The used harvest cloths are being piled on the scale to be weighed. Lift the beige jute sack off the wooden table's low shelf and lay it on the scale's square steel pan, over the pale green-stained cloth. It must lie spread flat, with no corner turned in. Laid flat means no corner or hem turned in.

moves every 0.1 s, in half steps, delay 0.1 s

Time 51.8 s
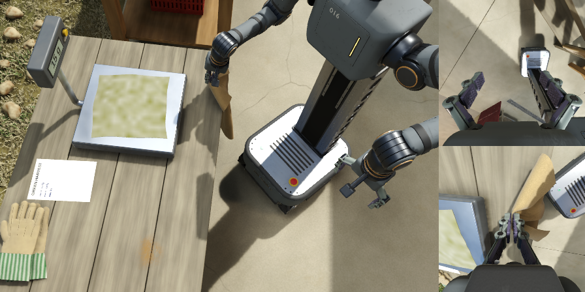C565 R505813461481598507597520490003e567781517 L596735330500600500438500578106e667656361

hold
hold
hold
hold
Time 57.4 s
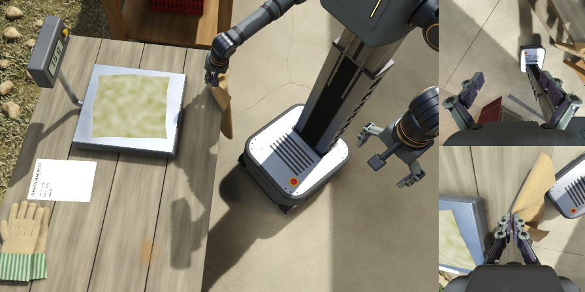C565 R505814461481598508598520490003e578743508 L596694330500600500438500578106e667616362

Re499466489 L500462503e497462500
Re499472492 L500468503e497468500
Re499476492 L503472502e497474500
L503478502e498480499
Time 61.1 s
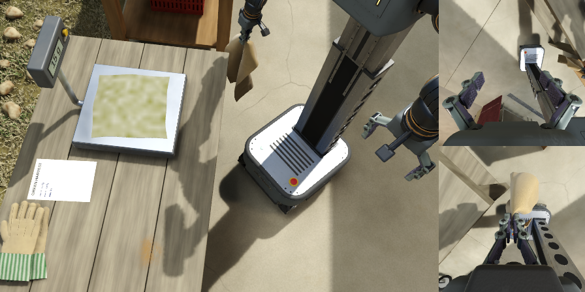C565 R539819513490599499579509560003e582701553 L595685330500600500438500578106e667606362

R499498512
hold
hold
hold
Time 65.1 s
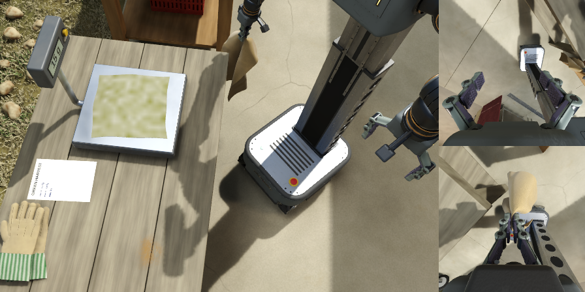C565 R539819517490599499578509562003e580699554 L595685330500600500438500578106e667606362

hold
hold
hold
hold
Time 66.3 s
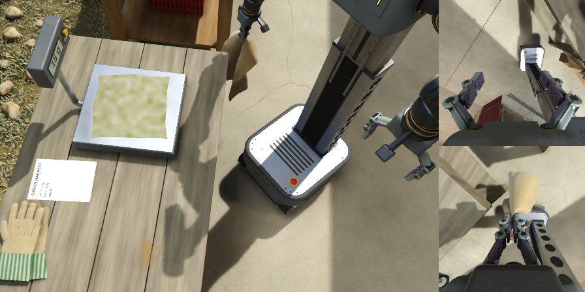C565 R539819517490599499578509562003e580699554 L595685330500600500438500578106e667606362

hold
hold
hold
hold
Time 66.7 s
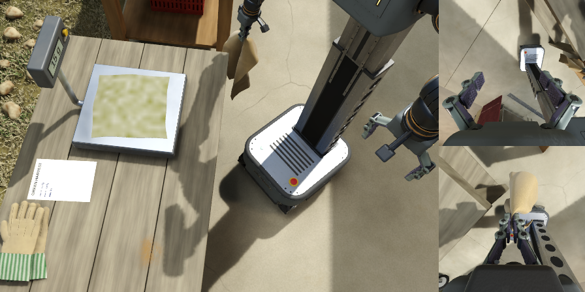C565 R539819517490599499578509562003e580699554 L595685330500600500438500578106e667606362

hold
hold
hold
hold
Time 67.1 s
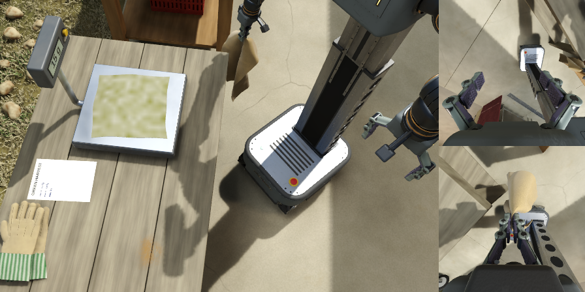C565 R539819517490599499578509562003e580699554 L595685330500600500438500578106e667606362

hold
hold
hold
hold
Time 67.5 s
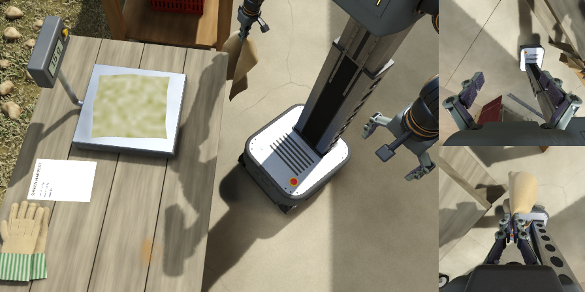C565 R539819517490599499578509562003e580699554 L595685330500600500438500578106e667606362

hold
hold
hold
hold
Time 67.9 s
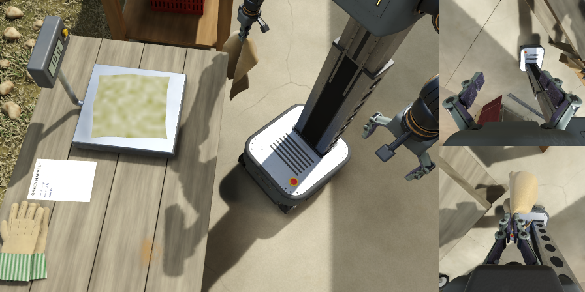C565 R539819517490599499578509562003e580699554 L595685330500600500438500578106e667606362

hold
hold
hold
hold
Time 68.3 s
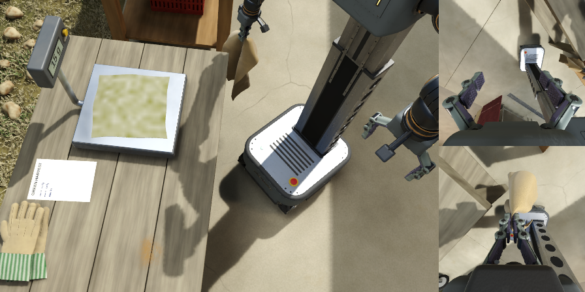C565 R539819517490599499578509562003e580699554 L595685330500600500438500578106e667606362

hold
hold
hold
hold
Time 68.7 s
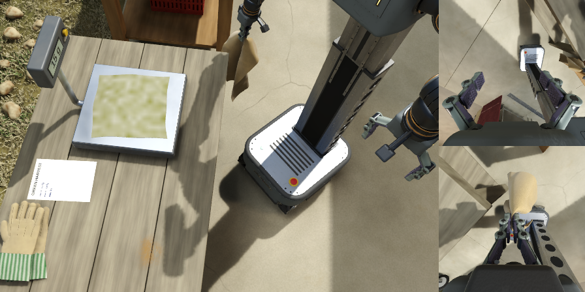C565 R539819517490599499578509562003e580699554 L595685330500600500438500578106e667606362

hold
hold
hold
hold
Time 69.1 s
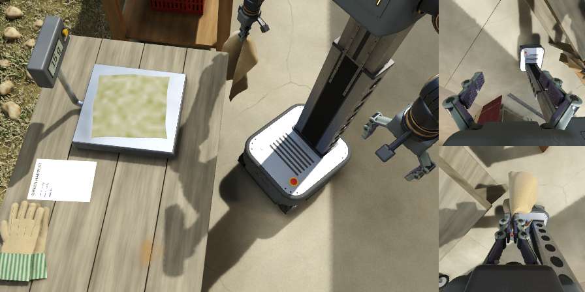C565 R539819517490599499578509562003e580699554 L595685330500600500438500578106e667606362

hold
hold
hold
hold
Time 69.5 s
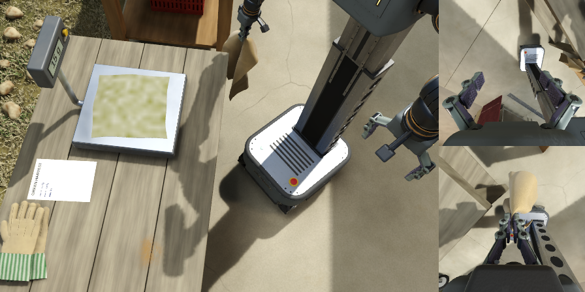C565 R539819517490599499578509562003e580699554 L595685330500600500438500578106e667606362

hold
hold
hold
hold
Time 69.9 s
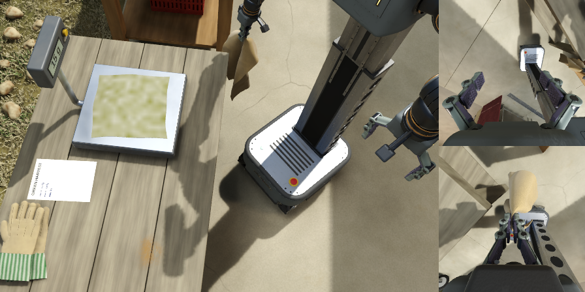C565 R539819517490599499578509562003e580699554 L595685330500600500438500578106e667606362

hold
hold
hold
hold
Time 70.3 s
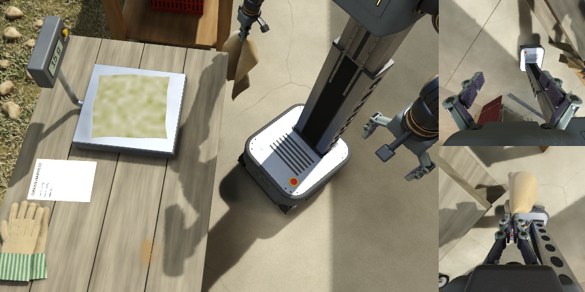C565 R539819517490599499578509562003e580699554 L595685330500600500438500578106e667606362

hold
hold
hold
hold
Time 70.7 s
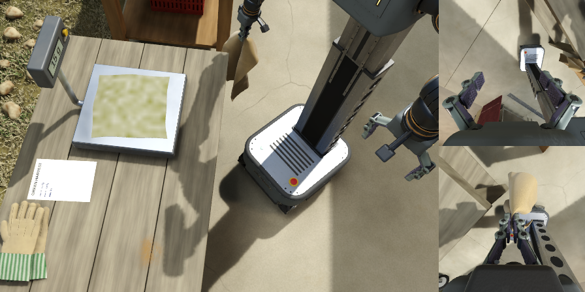C565 R539819517490599499578509562003e580699554 L595685330500600500438500578106e667606362

R496496495500496500500
R490494487499492502500
R480488474498488503500
R469484461496484505500
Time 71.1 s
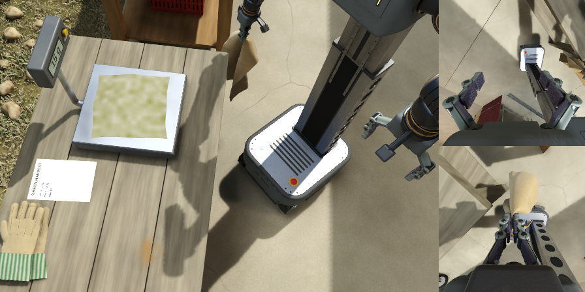C565 R538819516490599499577509563003e580699554 L595685330500600500438500578106e667606362

R461482452495482504500
R455482447494482505500
R450484446494486505500
R445484447494492508500
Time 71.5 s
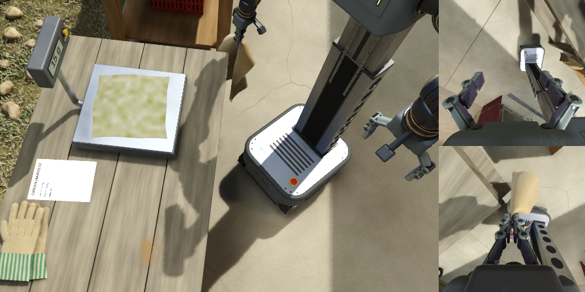C565 R532816510488599495570512570003e577701553 L595685330500600500438500578106e667606362

R444486449494496508500
R442488450492500507500
R440486451492502507500
R437486451492504507500
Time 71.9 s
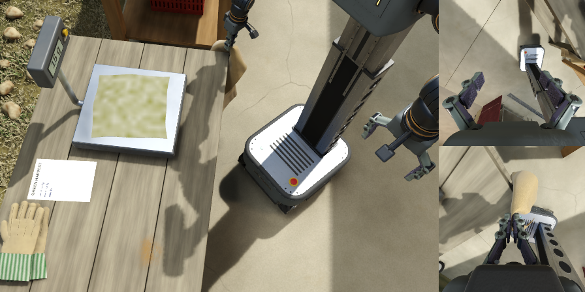C565 R524814502485598492567517572003e574705550 L595685330500600500438500578106e667606362

R434484449492506507500
R432482447493506509500
R429480448493506509500
R429478448493506509500
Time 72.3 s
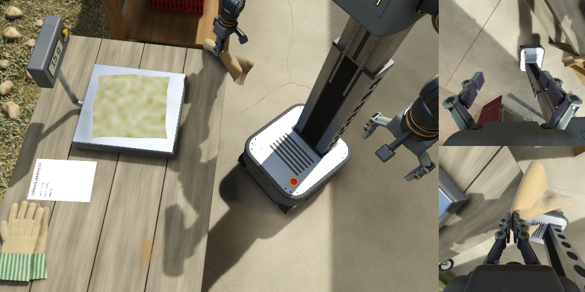C565 R512812493480597488568523569003e571710546 L595685330500600500438500578106e667606362

R429476448491508508500
R431476449491508508500
R435478453493508509500
R443480459493506509500
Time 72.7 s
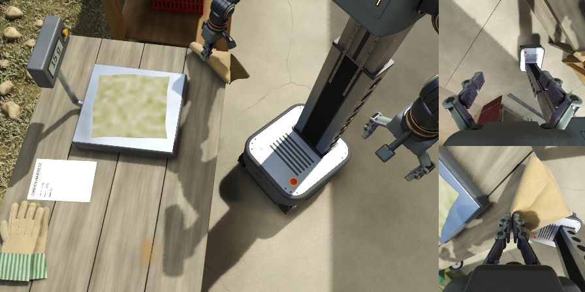C565 R500809484475596484570529565003e567715541 L595685330500600500438500578106e667606362

R458484470
R470488480496504505500
hold
R494496495
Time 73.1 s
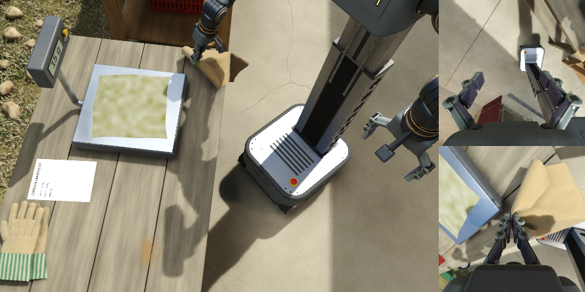C565 R492806478471594482571533562003e564719537 L595685330500600500438500578106e667606362

hold
hold
hold
hold
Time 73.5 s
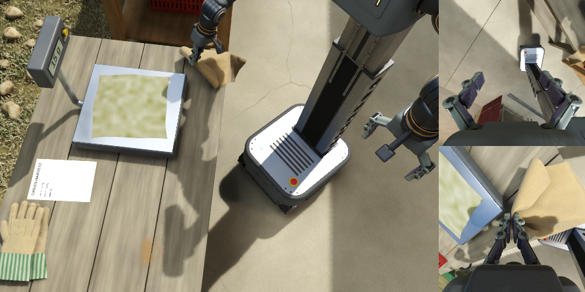C565 R491806477470594482571534562003e564719536 L595685330500600500438500578106e667606362

hold
hold
hold
hold
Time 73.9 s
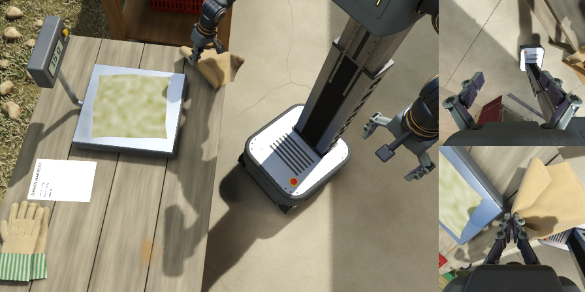C565 R491806477470594482571534562003e564719536 L595685330500600500438500578106e667606362

hold
hold
hold
hold
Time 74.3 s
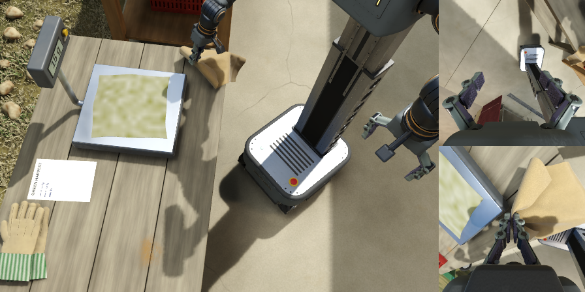C565 R491806477470594482571534562003e564719536 L595685330500600500438500578106e667606362

hold
R500498500
R494496495499500502500
R484492488
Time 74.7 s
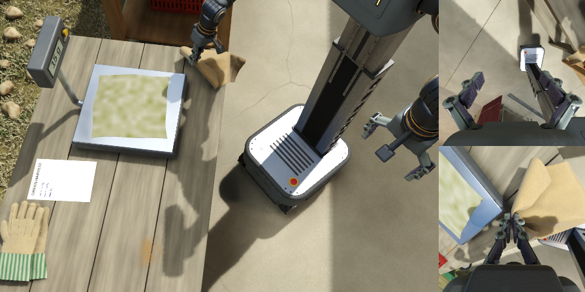C565 R491806477470594482571534562003e564719536 L595685330500600500438500578106e667606362

R468486473496500505500
R453482459495500506500
R442478450492502507500
R436476445491502508500
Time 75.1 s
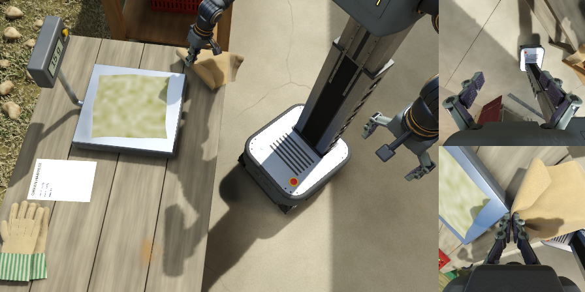C565 R486804474469593481570536561003e562721533 L595685330500600500438500578106e667606362

R434474444493502509500
R433474443493500509500 L503498502
R433476443494500508500
R433478443494500508500
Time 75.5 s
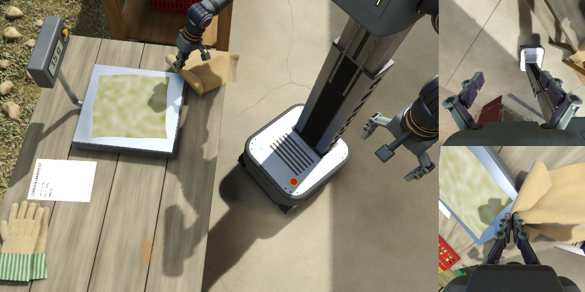C565 R475801465464591477569542559003e558725525 L595685330500600500438500578106e667606362

R433480443494502508500
R433482443494502508500
R433482443494500508500
R433484443494500508500
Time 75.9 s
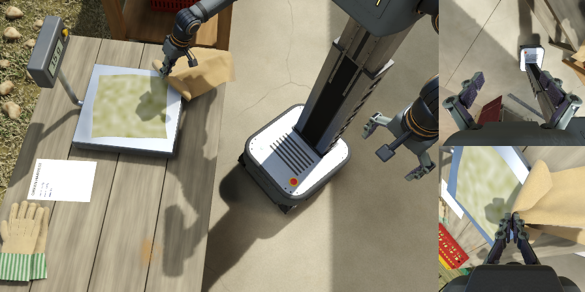C565 R464798455461588474568547557003e552728514 L595685330500600500438500578106e667606362

R431484442494500508500
R433486443495500506500
R438486447495500506500
R445488453
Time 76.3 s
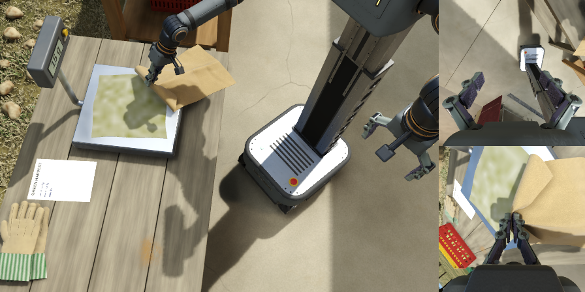C565 R452796445458586471566551556003e544729502 L595685330500600500438500578106e667606362

R460488464
R473490476498500503500
hold
R497496498
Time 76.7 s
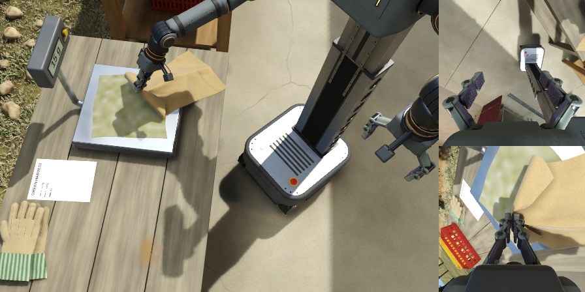C565 R444794438456585470565553555003e539727494 L595685330500600500438500578106e668606362

R500496500
hold
hold
hold
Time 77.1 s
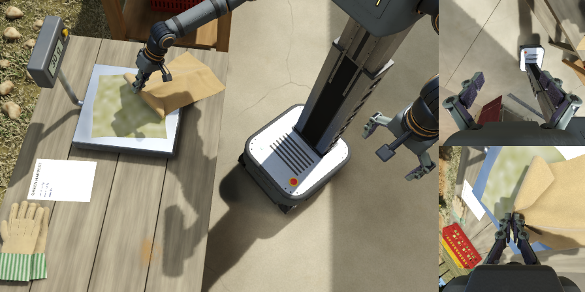C565 R443794438456584470564554555003e538727493 L595685330500600500438500578106e668606362

hold
hold
L503502502
L503504502
Re497508500 L503510502e496508499
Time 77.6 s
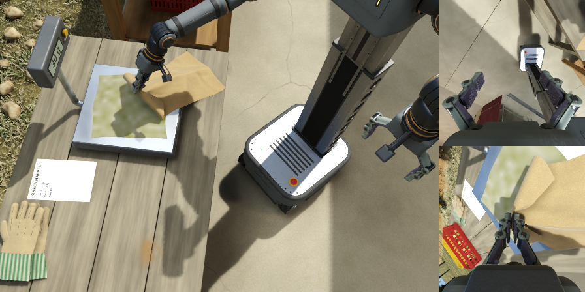C565 R443794438456584470564554555003e538727493 L595685330500600500438500578106e668607362

Re498514503 L503514502e496514499
Re499520504 L503518502e496518502
Re498522506 L503520502e496520502
R500496503e498526506 L503524502e494524501
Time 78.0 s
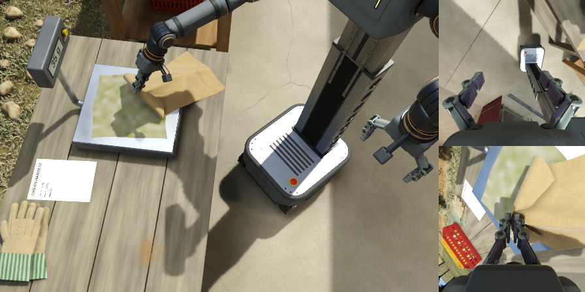C565 R443794438456584470564554555003e538729494 L595688330500600500438500578106e668609361

Re497528508 L503528502e494528501
Re497532508 L502530501e494530501
Re497534508 L502534501e494534501
Re495538509 L502538501e494538501
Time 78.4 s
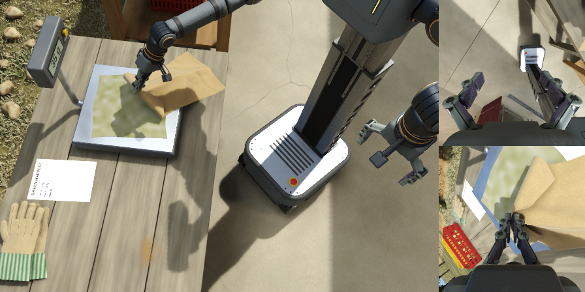C565 R443794438455584470564554555003e538733496 L595692330500600500438500578106e668613361

Re495540509 L503542502e494542501
Re494542508 L503544502e496544502
Re493544509 L503546502e496546502
Re491546508 L503548502e494548501
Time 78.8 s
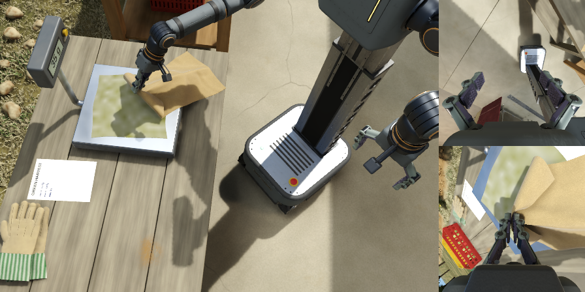C565 R443794438455584470564554555003e538740498 L595700330500600500438500578106e668620361

Re491546508 L503550502e496552499
Re489546507 L502552501e496552499
Re488546509 L503554500e496554499
Re487546507 L502558501e496554499
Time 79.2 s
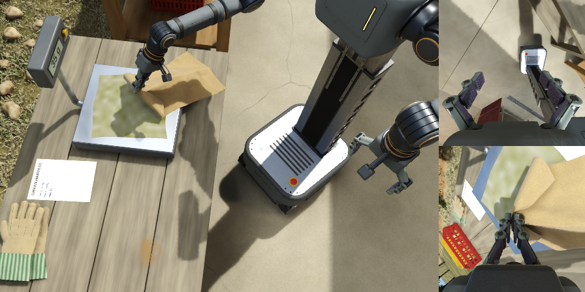C565 R443794438455584470564554555003e537747500 L595709330500600500438500578106e668629361

Re486546505 L503558502e497556498
Re486544505 L503560502e497556498
Re485544503 L503560502e498556496
Re485544503 L503558502e495554496
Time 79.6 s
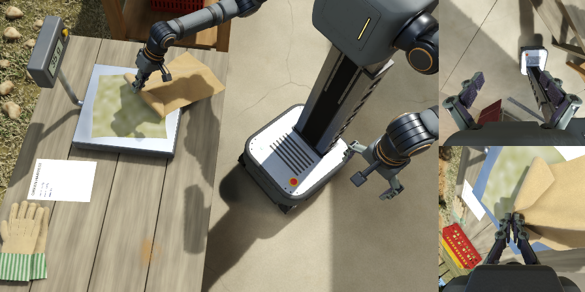C565 R443794438455584470564554555003e535755502 L595719330500600500438500578106e668638361

Re483542502 L502556501e496552499
R502498501e483542502 L502552501e494550501
Re483542499 L502552501e494552501
Re483542499 L503550502e496552502
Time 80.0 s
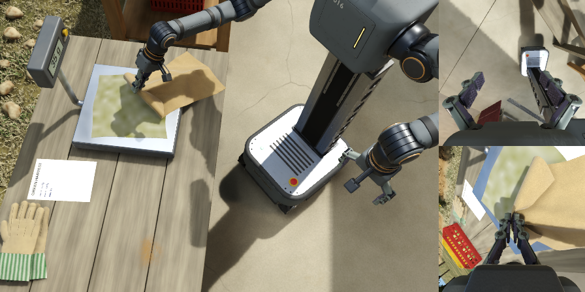C565 R443794438455584470564554555003e532762503 L595728330500600500438500578106e668648360

Re481542498 L503554502e497554500
Re481542498 L503552502e497554500
Re480542497 L502554501e496554499
Re481542495 L502554501e494552501
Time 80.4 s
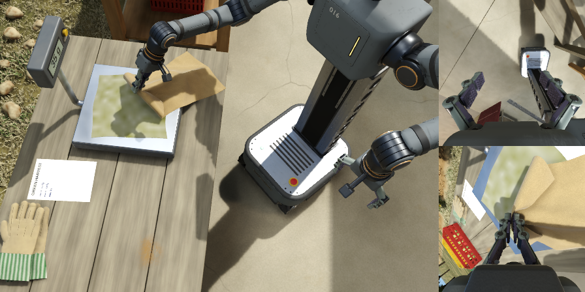C565 R443794438456584470564554555003e530769504 L595737330500600500438500578106e668657361

Re479540494 L502552501e494552501
Re481540493 L503552502e496552502
Re481540493 L504548501e496552502
Re481540493 L504546501e495550504
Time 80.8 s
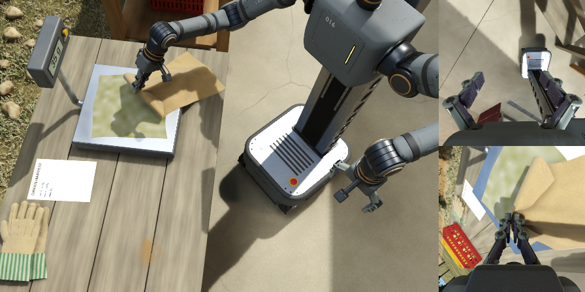C565 R443794438456584470564554555003e526776504 L595746330500600500438500578106e668666361

Re480538490 L502544501e494548505
R502500501e483536489 L502540501e494544505
Re486530489 L502538501e496538502
Re487526490 L502534501e497534500
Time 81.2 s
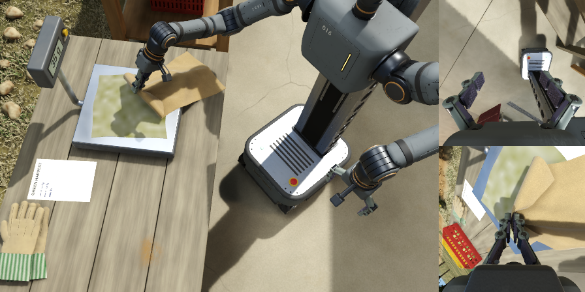C565 R443794438455584470564554555003e523782503 L595753330500600500438500578106e668674361

Re487522490 L503532502e496530499
Re490520490 L503528502e496528499
Re492518491 L504524501e496524499
L503520500e496520499
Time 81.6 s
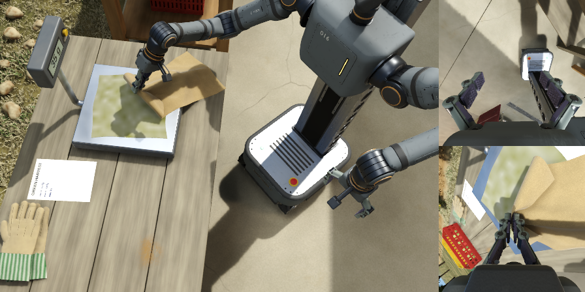C565 R443794438456584470564554555003e521786502 L595759330500600500438500578106e668680361

L502516501e496516499
R502500501 L502512501e494510501
L502508501
hold
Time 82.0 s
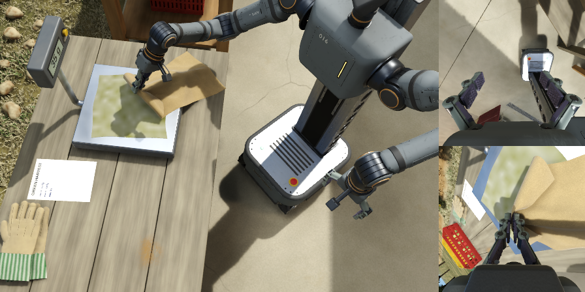C565 R443794438456584470564554555003e520788502 L595762330500600500438500578106e668683361

hold
hold
R494498495
R484498488498500503500
R466498472496498505500
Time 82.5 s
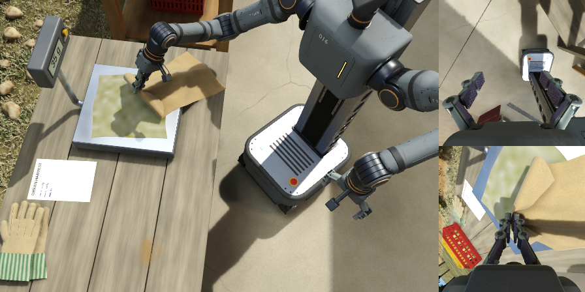C565 R443794438456584470564554555003e520788502 L595762330500600500438500578106e668683361

R452500458494498508500
R441500449493500509500
R436500443493500509500
R433498443494500511500
